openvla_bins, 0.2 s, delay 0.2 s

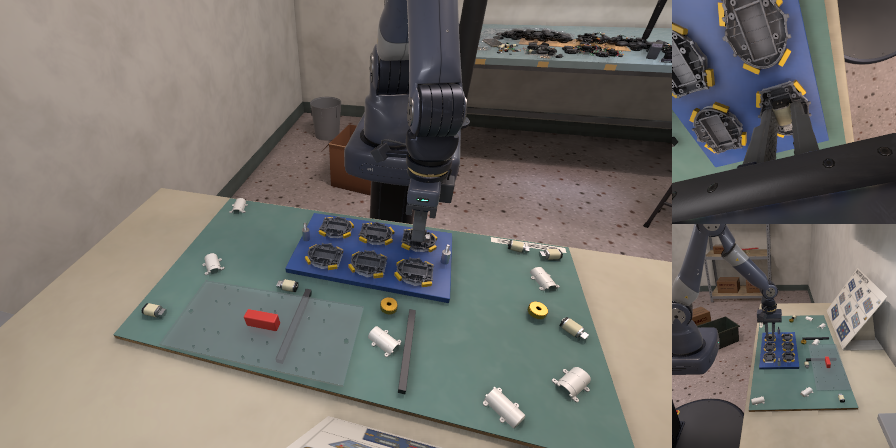R 151 11 652, 4 77 63, 27 -62 74, 17. Base. Camera 476, -3 -77 -63

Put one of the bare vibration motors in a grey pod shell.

128 128 128 128 128 128 0 128 128 128
